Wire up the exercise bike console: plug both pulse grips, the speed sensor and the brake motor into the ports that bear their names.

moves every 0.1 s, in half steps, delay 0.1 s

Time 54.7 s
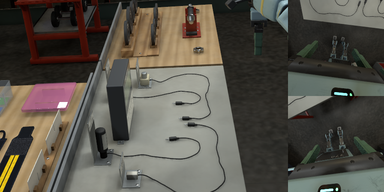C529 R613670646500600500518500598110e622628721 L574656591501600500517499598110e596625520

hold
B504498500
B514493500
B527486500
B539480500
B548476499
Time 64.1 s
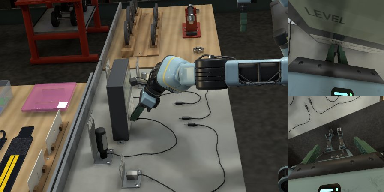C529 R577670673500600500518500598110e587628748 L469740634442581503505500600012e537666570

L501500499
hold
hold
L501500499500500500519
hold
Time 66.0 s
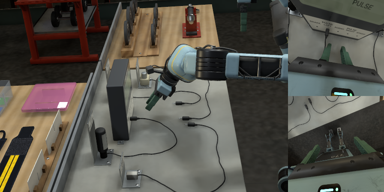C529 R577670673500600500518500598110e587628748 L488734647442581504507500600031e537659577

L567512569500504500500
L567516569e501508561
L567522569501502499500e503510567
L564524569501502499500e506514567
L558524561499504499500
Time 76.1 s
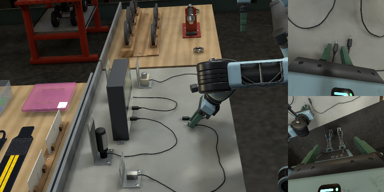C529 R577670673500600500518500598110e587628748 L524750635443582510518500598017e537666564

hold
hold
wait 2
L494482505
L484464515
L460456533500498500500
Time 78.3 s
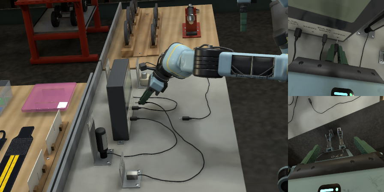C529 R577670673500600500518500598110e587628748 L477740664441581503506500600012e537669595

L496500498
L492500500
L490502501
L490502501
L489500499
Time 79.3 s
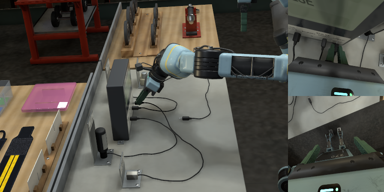C529 R578670673500600500518500598110e587628748 L472740664442581503505500600012e537671597

L482500500
L479502500
L479502500
L482502500
L489502499
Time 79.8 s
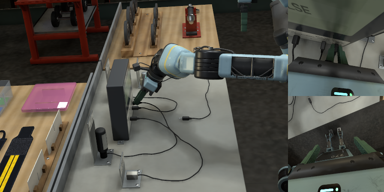C529 R578669673500600500518500598110e587628748 L471740664442582503505500600012e538672598

L494502500
L499502499
L501500499
hold
hold
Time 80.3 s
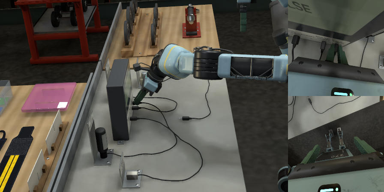C529 R577670673500600500518500598110e587628748 L471740664441581504506500600012e537671597

hold
L503500500500500500519
L501500499
L500500500
hold
hold
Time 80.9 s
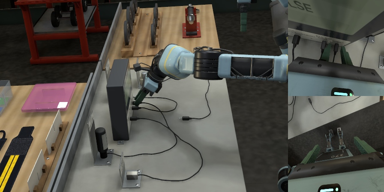C529 R577670673500600500518500598110e587628748 L471740664441581504506500600031e537671597

hold
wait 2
L511488498
L526476496e499470484
L549470488e499458469
L570474480500502500500e498456456
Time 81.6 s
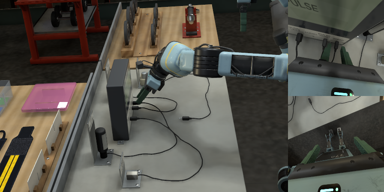C529 R577669673500600500518500598110e587628748 L477736663441581504506500600031e537666593

L585484472499504499500
L590492468499504499500
L593506465500504497500e501478456
L593514465500504497500
L593522465499504499500
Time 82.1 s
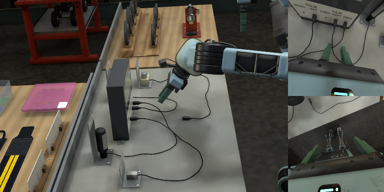C529 R577670673500600500518500598110e587628748 L501735654442581506510500600031e537659580

L588526467499504499500
L578530470500504497500e500508482
L566528475500504497500e500504492
L549522483
L533516489
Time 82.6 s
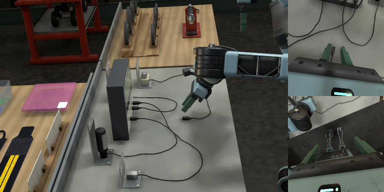C529 R577670673500600500518500598110e587628748 L521742647443582508513500599031e537660576

L516510494
hold
hold
L500500500
L500504500
L490524501
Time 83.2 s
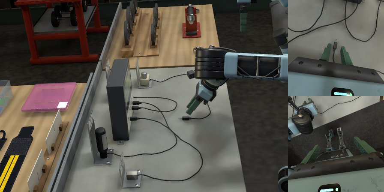C529 R577670673500600500518500598110e587628748 L522743646443582508513500599031e537661576

L480544502500498500500
L483540502
L490524501
L497510500
L500504500
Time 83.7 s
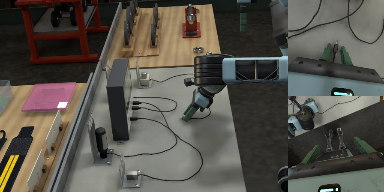C529 R577670673500600500518500598110e587628748 L519751646443582507512500599031e536667577

hold
L500500500500500500469
hold
hold
hold
hold
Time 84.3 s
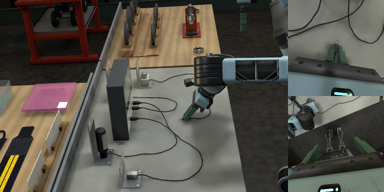C529 R577670673500600500518500598110e587628748 L519751646443582507512500599012e536667577

hold
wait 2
L495484497e502482496
L485466489e504468483
L465456473e508464464
L446458457500498500500
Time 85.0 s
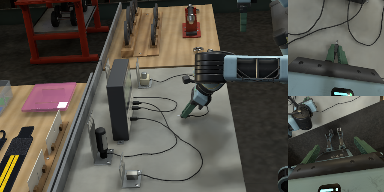C529 R578670673500600500518500598110e587628748 L514743642443582507512500599012e537662573

L429464448500496500500
L424474445500494500500
L418482445500494503500e512486454
L416488449500496503500
L412496456500496503500
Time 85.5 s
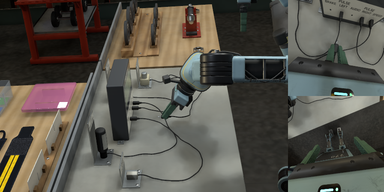C529 R577670673500600500518500598110e587628748 L492738628442581505508500600012e540658559

L413506460500496500500
L423506475e497510503
L440506487500498500500e495506512
L459506496
L477504502
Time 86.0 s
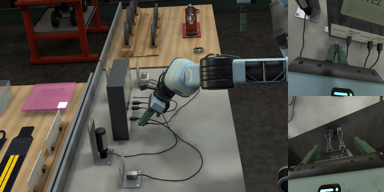C529 R577670673500600500518500598110e587628748 L475740624442581503506500600012e539661560

L490502501
hold
hold
hold
L496500498
L492500500500498500500
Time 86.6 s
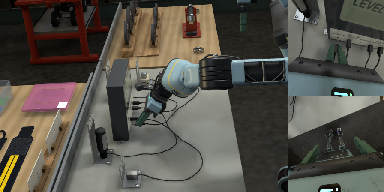C529 R577670673500600500518500598110e587628748 L474740623442581503505500600012e539662560

L487500501
L487500501
L490500501
L490500501
L487500501
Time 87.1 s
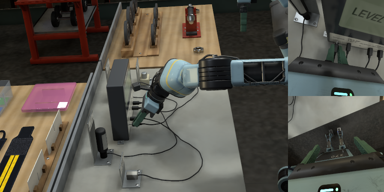C529 R578670673500600500518500598110e587628748 L471740624442581503505500600012e538663562

L486500499
L483502499
L483502499
L483502499
L480502499
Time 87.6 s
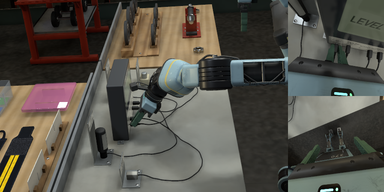C529 R578669673500600500518500598110e587628748 L470740624443582503505500600012e538663563

L480502499
hold
L493502498
L499502499
L501502499
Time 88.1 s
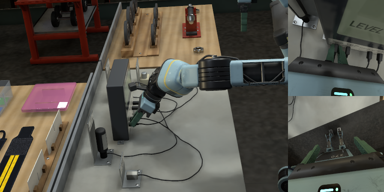C529 R577670673500600500518500598110e587628748 L469740624442581503505500600012e538664563

L504502499
hold
L503500500500500500500
hold
L504500499500500500519
L501502499
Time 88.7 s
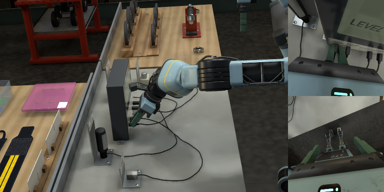C529 R577670673500600500518500598110e587628748 L469740624441581503505500600014e538664562

L499500499
L499500501
hold
hold
hold
L510486499e503484497
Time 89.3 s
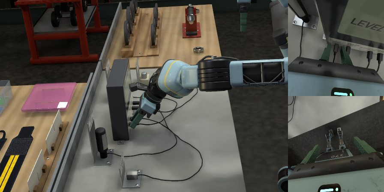C529 R577670673500600500518500598110e587628748 L469740624441581503505500600031e538664562

L521470500e506472492
L536452498e511464479
L550442498500500500540e516458473
L558430496500500500540
L562424498500500500540
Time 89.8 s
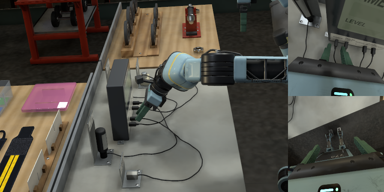C529 R577669673500600500518500598110e587628748 L479726623441580503505500600051e542653556

L564430496500500497540
L564428496500500497540e527450476
L562430498499500499531
L560436498
L550446498
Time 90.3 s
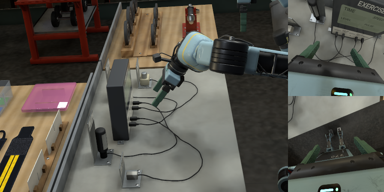C529 R577670673500600500518500598110e587628748 L496708622441581503505500600110e549642549

L538460498
L520480498
L506494500
hold
hold
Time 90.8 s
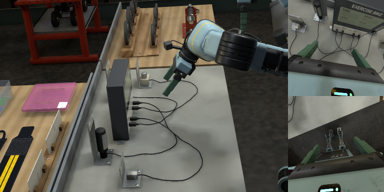C529 R577670673500600500518500598110e587628748 L501703622442581503505500600110e551639548

hold
hold
hold
hold
hold
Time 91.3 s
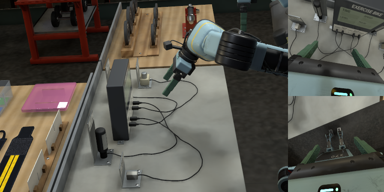C529 R577670673500600500518500598110e587628748 L501703622442581503505500600110e551639548

hold
hold
hold
hold
hold
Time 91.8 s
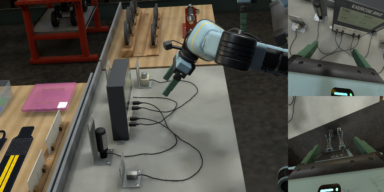C529 R577670673500600500518500598110e587628748 L501703622442581503505500600110e551639548

done
